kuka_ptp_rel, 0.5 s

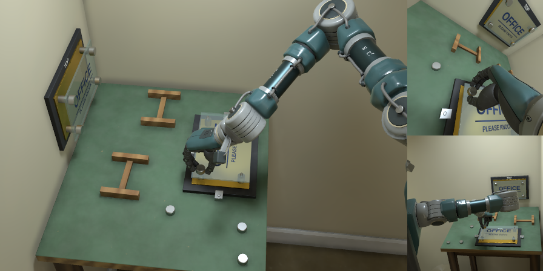R joints 39 90 -67 121 34 -60 90, 421 -413 908, -1 1 -100, 80 -60 -1, 22, tips 16 26 125, 24 64 125, 6 63 125, -10 43 56, -22 42 51. Torso joints 748. Base. Camera 597 399 1919, -15 -67 -73, -98 21 1

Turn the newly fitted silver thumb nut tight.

PTP_REL {A1 -5.99, A2 5.07, A3 3.36, A4 -7.44, A5 26.36, A6 29.04, A7 -52.60}
GRIP(28.4)
SET_thumb({thumb_x 0.0, thumb_y -1.9, thumb_z 0.0})
SET_index({index_x -0.1, index_y 1.6, index_z -0.1})
SET_middle({middle_x 0.0, middle_y 1.6, middle_z -0.1})
